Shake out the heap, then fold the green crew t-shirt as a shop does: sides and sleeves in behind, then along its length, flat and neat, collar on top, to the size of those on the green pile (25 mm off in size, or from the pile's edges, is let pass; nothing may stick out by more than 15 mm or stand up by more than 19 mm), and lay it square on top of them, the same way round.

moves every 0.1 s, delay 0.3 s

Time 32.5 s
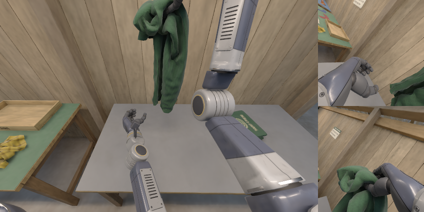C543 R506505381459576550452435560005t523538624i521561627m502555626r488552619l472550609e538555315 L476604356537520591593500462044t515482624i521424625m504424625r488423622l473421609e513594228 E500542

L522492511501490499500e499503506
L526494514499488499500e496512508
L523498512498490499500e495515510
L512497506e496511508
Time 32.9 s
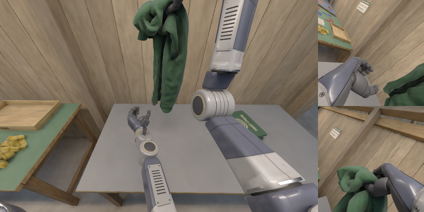C543 R506505381459576550452435560005t523538624i521561627m502555626r488552619l472550609e538555315 L481600358529516594595502470044t515483624i521424625m504423625r488423622l473421609e516588229 E500542

hold
hold
hold
L499499498500499500500
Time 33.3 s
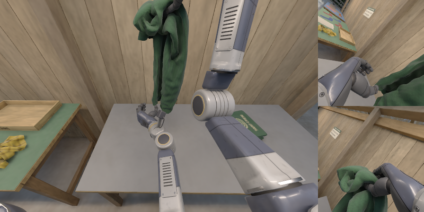C543 R506505381459576550452436560005t523538624i521561627m502555626r488552619l472550609e538555315 L489599363519518597598500481044t515483624i521424625m504423625r488423622l473421609e514593231 E500542

hold
hold
hold
L499500499
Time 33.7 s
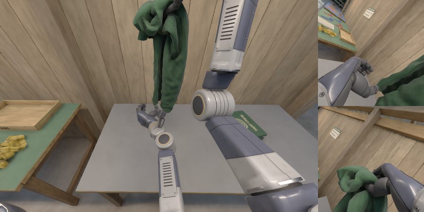C543 R506505381459576550452435560005t523538624i521561627m502555626r488552619l472550609e538555315 L489599363518518597598500482044t515483624i521424625m504423625r488423622l473421609e514593231 E500542

hold
hold
L502500503
L506500509e498506512
L506501515e496510517
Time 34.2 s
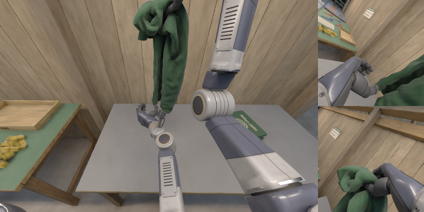C543 R506505381459576550452435560005t523538624i521561627m502555626r488552619l472550609e538555315 L489599363518518597598500482044t515483624i521424625m504423625r488423622l473421609e514593231 E500542

L506502519e496511521
L503501521e496510523
L500500520
L499500516
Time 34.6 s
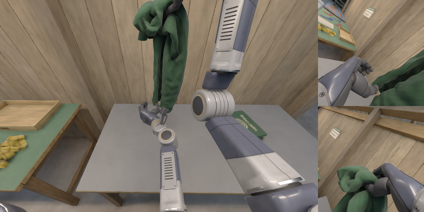C543 R506505381459576550452435560005t523538624i521561627m502555626r488552619l472550609e538555315 L491600368518518597598500482044t515483624i521424625m504423625r488423622l473421609e513595236 E500542

L500500512
L499499506
hold
hold
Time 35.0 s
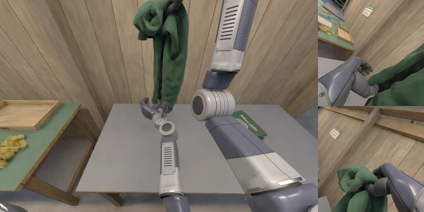C543 R506505381459576550452435560005t523538624i521561627m502555626r488552619l472550609e538555315 L492600377518518597598500482044t515483624i521424625m504423625r488423622l473421609e512598244 E500542

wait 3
L499499498
hold
hold
L499499498
hold
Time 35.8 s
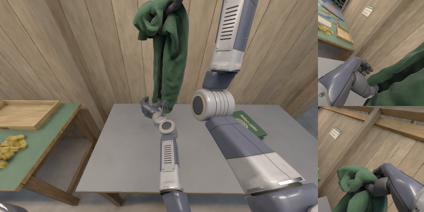C543 R506505381459576550452436560005t523538624i521561627m502555626r488552619l472550609e538555315 L492600378518518597598500482044t515483624i521424625m504423625r488423622l473421609e512597246 E500542

Lt500496500i500504500m500504500r500504500l500504500
Lt500495500m500505500r500505500
Li500504500m500505500r500505500l500504500
Lt500496500i500504500m500505500r500505500l500505500
Lt500497500i500504500m500505500r500505500
Lt500496500i500504500m500505500r500505500l500505500
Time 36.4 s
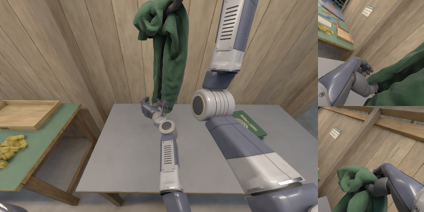C543 R506505381459576550452435560005t523538624i521561627m502555626r488552619l472550609e538555315 L492600378518518597598500482037t515479624i521427625m504428625r488427622l473424609e512597246 E500542

Lt500496500i500504500m500505500r500505500l500505500
Lt500496500i500504500m500505500r500505500l500505500
Lt500496500i500504500m500505500r500505500l500505500
Lt499496500i500504500m500505500r500505500l500505500
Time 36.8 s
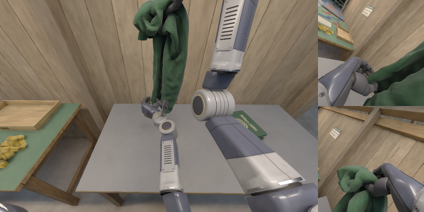C543 R506505381459576550452435560005t523538624i521561627m502555626r488552619l472550609e538555315 L492600378518518597598500482027t515475624i521432625m504434625r488434622l473430609e512597246 E500542

Lt499496500i500504500m500505500r500505500l500505500
Lt500496500i500504500m500505500r500505500l500505500
Lt500496500i500504500m500505500r500505500l500505500
Lt500495500i500504500m500505500r500505500l500505500
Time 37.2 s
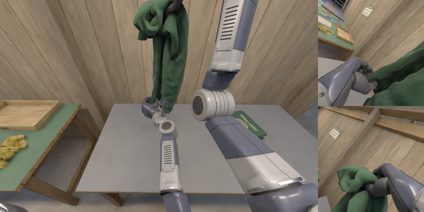C543 R506505381459576550452435560005t523538624i521561627m502555626r488552619l472550609e538555315 L492600378518518597598500482017t515470624i521437625m504440625r488440622l472437609e512597246 E500542

Lt500495500i500504500m500506500r500505500l500505500
Lt500495500i500505500m500506500r500506500l500506500
Lt500495500i500505500m500506500r500506500l500506500
Lt500495500i500505500l500506500
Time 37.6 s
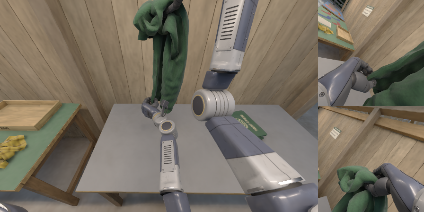C543 R506505381459576550452435560005t523538624i521561627m502555626r488552619l472550609e538555315 L492600378518518597598500482006t515465624i521442625m504446626r488446622l472443609e512597246 E500542

Lt500494500i500506500m500503499
Lt500492499i500506499
Lt500490497m500504498
Lt502475490i499513495m501508496
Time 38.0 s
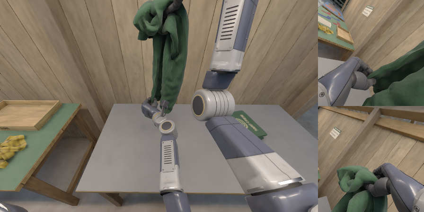C543 R506505381459576550452435560005t523538624i521561627m502555626r488552619l472550609e538555315 L492600378518518597598500482000t515462625i521447626m504451627r488453622l472450610e512597246 E500542

Lt504463481i498520490m501512493
Lt505459478i497522489m501513493
hold
hold
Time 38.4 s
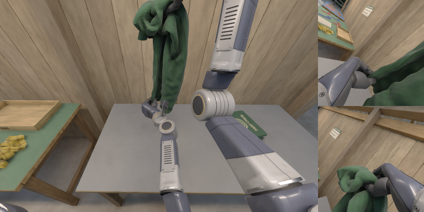C543 R506505381459576550452435560005t523538624i521561627m502555626r488552619l472550609e538555315 L492600378518518597598500482000t515461625i522448626m504451627r488453622l472452609e512597246 E500542

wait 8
R500500498 L494493498499501501500e501498501
R501501498 L487486498498503502500e503494502
R502502498 L481479498497504503500e509482504
R503503498 L476474497496505504500e513474506
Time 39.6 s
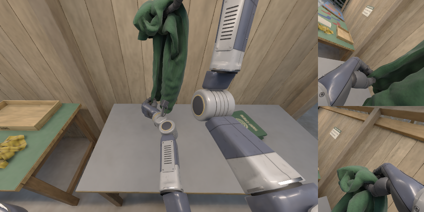C543 R506505381459576550452435560005t523538624i521561627m502555626r488552619l472550609e538555315 L491600378518518597598500481000t515460625i521447626m505451627r488453622l472452609e512597246 E500542

R503503498 L474474497497504505500e508483509
R503503498 L476476497497504505500e501496511
R502502498 L478476498497504504500e497503513
R503503498 L476474498496505505500e493510518
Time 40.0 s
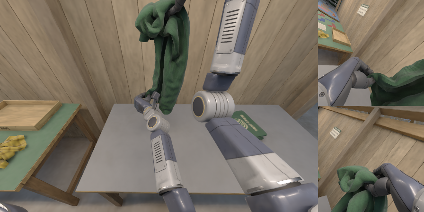C543 R508507381459576550452435560005t523538624i521561627m502555626r488552619l472550609e539556315 L483590377523524594597504475000t515460625i521447626m505451627r488453622l472452609e516590247 E500542

R504505498 L474471497495506506500e494504523
R504504498 L483478497497505505500e498496517
hold
hold
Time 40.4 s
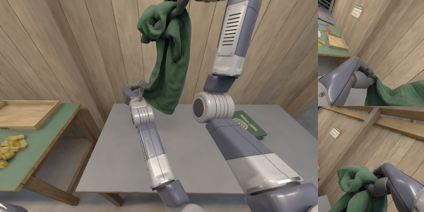C543 R509508381459576550452435560005t523538624i521561627m502555626r488552619l472550609e540558316 L472580377527531591595509469000t515460625i521447626m505451627r488453622l472452609e515591252 E500542

hold
hold
hold
hold
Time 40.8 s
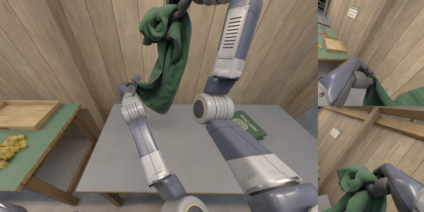C543 R510510381459576550452435560005t523538624i521561627m502555626r488552619l472550609e540559316 L470576376529533590593512466000t515460625i521447626m505451627r488453622l472452609e515590256 E500542

R497499499
R496499498
hold
L499499498
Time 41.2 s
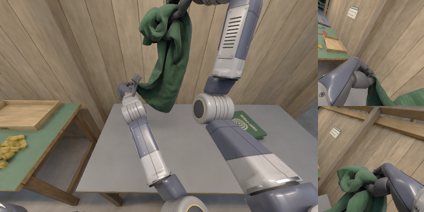C543 R510510381459576550452435560005t523538624i521561627m502555626r488552619l472550609e540559316 L470576376529533590593512466000t515460625i521447626m505451627r488453622l472452609e515590256 E500542

hold
hold
hold
hold
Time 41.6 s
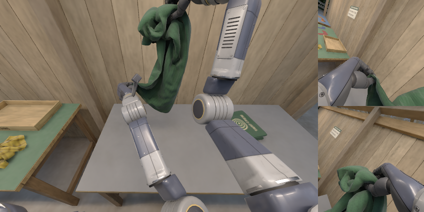C543 R510510381459576550452435560005t523538624i521561627m502555626r488552619l472550609e540559316 L470576376529533590593512466000t515460625i521447626m505451627r488453622l472452609e515590256 E500542

hold
hold
hold
hold
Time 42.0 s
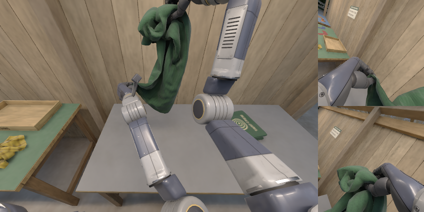C543 R510510381459576550452435560005t523538624i521561627m502555626r488552619l472550609e540559315 L470576376529533590593512466000t515460625i521447626m505451627r488453622l472452609e515590256 E500542

hold
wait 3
R500504498 L501507496500500502500e494513498
R501510498499501499500 L502516494500501505500e487527493
R501516499497501498500 L503526492499501508500e480537488
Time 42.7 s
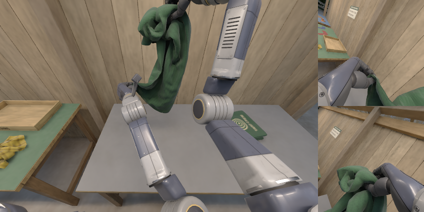C543 R510510381459576550452435560005t523538624i521561627m502555626r488552619l472550609e540559315 L470576376529533590593512466000t515460625i521447626m505451627r488453622l472452609e515590256 E500542

R502521499497501497500 L504533491499501510500e478537483
R503528499496502497500 L504538489499502512500
R503530498495502497500 L503540488499502513500
R503531498495502497500 L500539487501504515500
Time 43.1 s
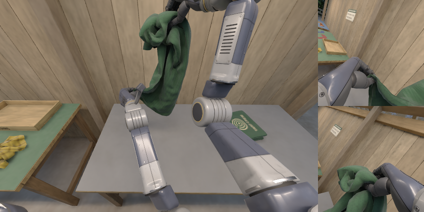C543 R510515381461578548452438562005t523538624i521561627m502555626r488552619l472550609e540562315 L471585374527536589591520465000t515460625i521447626m505451627r488453622l472452609e510600252 E500542

R504532499495502496500 L497536487502506516500
R504532499495502496500 L494532488502506515500
R503531499496502497500 L494528490502506515500
R503532499496502497500 L493525491502508515500
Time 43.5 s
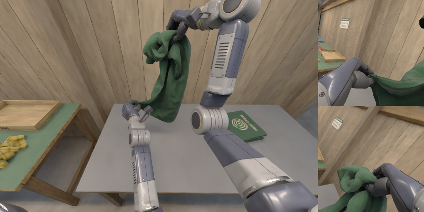C543 R512529381466583544451445567005t523538624i521560627m502555625r488552619l472550609e540571315 L472603369523541588583539460000t515460625i521447626m505451627r488453622l472452609e500613241 E500542

R504532499495502496500 L493522491502509514500
R504532499495503496500 L491518493503509513500
R503532499495503496500 L490515494503509513500
R504531499495502497500 L489512496502510513500m500514492
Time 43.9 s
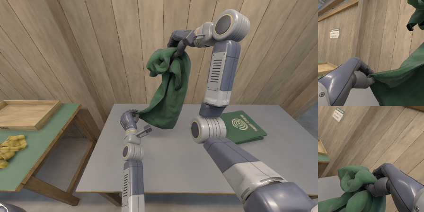C543 R515544381471588539450452572005t523538625i521560627m502554625r488552619l472550609e542581313 L469615365523544587567558454000t515459625i521447626m505450627r488453622l472452609e488622233 E500542

R504530499495502497500 L489510498502511513500
R503526499496502497500 L489507499501509511500t505461478
R502520499497501498500 L491503499501507508500
R503517498497501498500 L494499500502506507500e476503504
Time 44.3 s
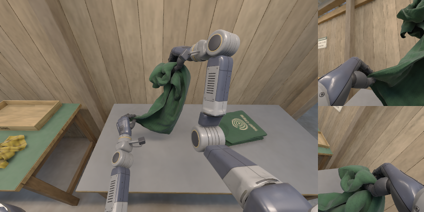C543 R517559381477592533451460577005t523538625i521560627m502554625r488552619l472550609e543589310 L465621363526545585546572448000t515459625i521447626m504451627r488453622l472452609e471630230 E500542

R504521498497502497500 L493499500501507509500e483502506
R505527499496502497500 L491497502501510511500e488502510
R504529499496502497500 L488498503500510511500
R503527500496502497500 L487497504500509510500
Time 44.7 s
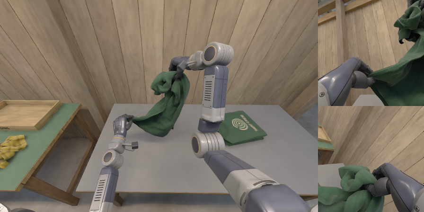C543 R518569381482594529451465580005t523538625i521560627m502554625r488552619l472550609e544595307 L462623364530547583531578445000t515459625i521447626m503452626r488453622l472452609e454633230 E500542

R503521499497501498500 L489496504500508509500
R503515499498501499500 L492496503500506507500
R502509498498501499500 L496496501500503504500
L499497500
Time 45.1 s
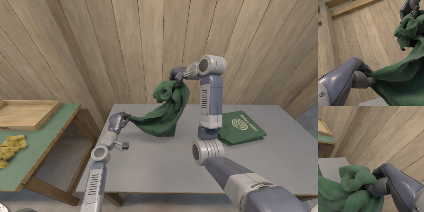C543 R520581381486596524452472583005t523538625i521560627m502554625r488552619l472550609e545601303 L457622366534551579509581443000t515459625i521447626m503452626r488453622l472452609e450634235 E500542

hold
hold
hold
hold
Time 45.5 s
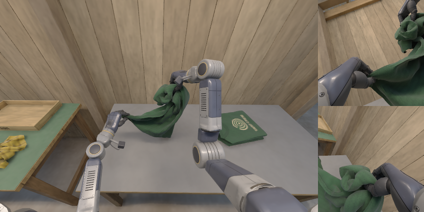C543 R521585381488597522453474584005t523538625i521560627m502554625r488552619l472550609e545603302 L455621367534553577503582442000t515459625i521447626m503452626r488453622l472452609e448634239 E500542

hold
R501499499
R502499499 L501499498
hold
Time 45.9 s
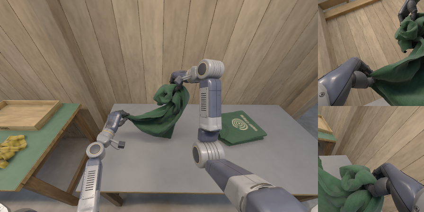C543 R521585381488597522453474584005t523538625i521560627m502554625r488552619l472550609e545603302 L455621367534553577503582442000t515459625i521447626m503452626r488453622l472452609e448634239 E500542

hold
hold
hold
hold
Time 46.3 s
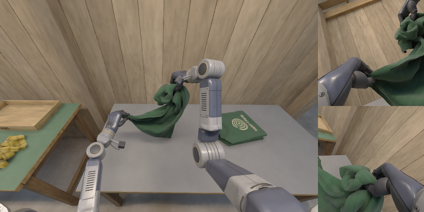C543 R521585381487597522453474584005t523538625i521560627m502554625r488552619l472550609e545603302 L455621367534553577503582442000t515459625i521447626m503452626r488453622l472452609e448634238 E500542

hold
hold
hold
hold
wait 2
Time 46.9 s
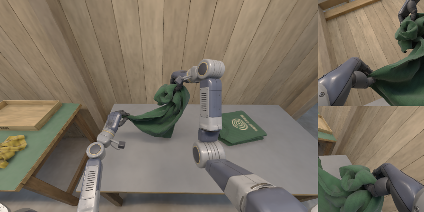C543 R521585381488597522453474584005t523538625i521560627m502554625r488552619l472550609e545603302 L455621367534553577503582442000t515459625i521447626m503452626r488453622l472452609e448634238 E500542

hold
Rt497534483i498477491m502492496r500502501l499503501 L498497501500502502500
Rt494511495i499496497m501508500r499515503l497514504 L494494504500504504500
Rt493480501i502517500m501523501r499528503l497529503 L491488507500505507500
Rt493466500i503523499m501527500r500530501l501533499 L488482510499507509500
Rt495464499i502526498m501527499l503523496 L486475513498508511500
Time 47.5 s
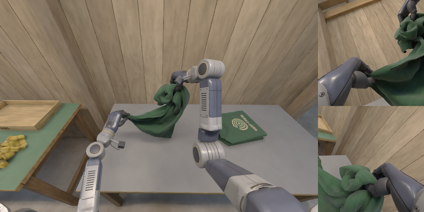C543 R521585381488597522453474584004t523538625i519560627m503554625r488553620l472551609e545603302 L455620367534554577501582442000t515459625i521447626m503452626r488453622l472452609e447634239 E500542

Rt498480498i501516498m501515499r500511499l502512497 L486467516498508512500
Rt499495499i501507499r500505499l502507498 L488459517499507511500
Rt500501500i500501500m500501500 L490453516499506511500
R503497497501500500500 L494451514499504509500
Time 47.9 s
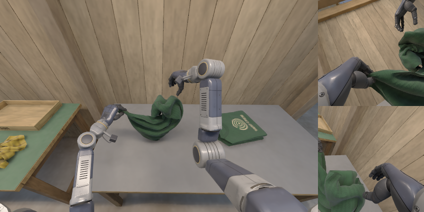C543 R521585381488597522453474584059t515509625i520583626m504583626r487585622l471585611e545603302 L450613372534560573485580442000t515459625i521447626m503452626r488453622l472452609e440633250 E500542

R506494496 L498450513499502506500
R509490495 L500450510500501504500
R512486495 L501450507500501504500
R514485494 L502450504501500502500e482472529
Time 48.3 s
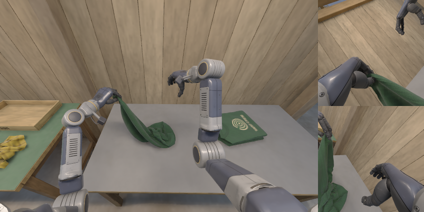C543 R521585381488597523453474584071t515504624i521590625m504589625r487589621l473590609e546603302 L445595379531566568467575442000t515458625i521447626m503451626r488453622l472452609e427625268 E500542

R516485492 L504450502501499500500
R516486491 L505450500
R517489491 L508450498501499499500
R517494490501500501500 L508450497501499498500
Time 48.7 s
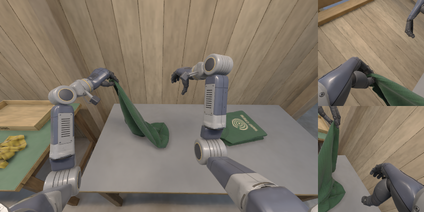C543 R526579379488596523453474584071t515504624i521590625m504589625r487590621l473590609e547600304 L445573383528568568463573442000t515458625i521447626m503451626r488453622l472452609e418614283 E500542

R517497489502500502500 L509451495501499497500
R518499489503500502500 L509452491500499496500
R517500489504500502500 L510452487500500495500
R517499488505500502500 L510452488501500495500
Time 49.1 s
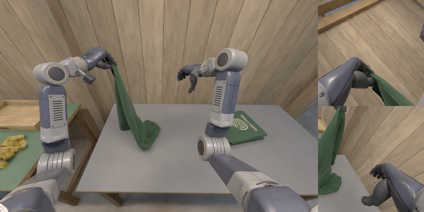C543 R533575375487596524453473584071t515504624i521590625m504589625r487590621l473590609e550599305 L448551383528567568465574442000t515458625i521447626m503451626r488453622l472452609e414601293 E500542

R518499487505500503500 L510452491503499495500e499469514
R517500486504500503500 L509452494505499495500
R517501486504500502500 L509453496507500496500
R517500486504500502500 L509452497508500496500
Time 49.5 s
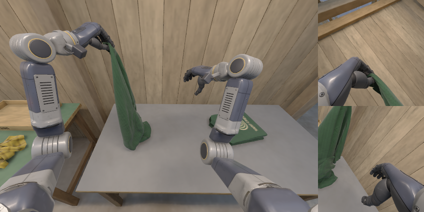C543 R540575371484594530454466582071t515504624i521590625m504589625r487590621l473590609e553603302 L452530380532565569470576442000t515458625i521447626m503451626r488453622l472452609e413587301 E500542

R518500485504500503500 L508452498509500496500
R518500485504500503500 L507452498509500496500
R517500484505500502500 L508452497509500496500
R518500483505500502500 L507452497509500496500
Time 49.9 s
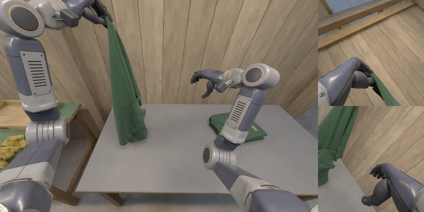C543 R547574366480591536455459580071t515504624i521590625m504589625r487590621l473590609e556607299 L456509379536556574476583449000t515458625i521447626m503452626r488453622l472452609e415574307 E500542

R517499483504500503500 L507452497508500496500
R518500483504500503500 L507452497508500496500e510471504
R517500483504499502500 L507453497509500496500e508472502
R516500483504500502500 L505457498508499496500
